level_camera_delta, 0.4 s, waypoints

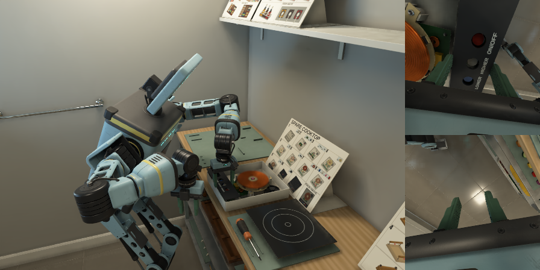R -78 704 885, 0 100 1, 98 1 -22, 44. L 65 776 1165, -1 100 0, -96 -1 -28, 69. Base. Camera 855, -2 42 91, 100 4 0

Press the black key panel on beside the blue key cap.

R500500500 L501503501500500500489 B500500500
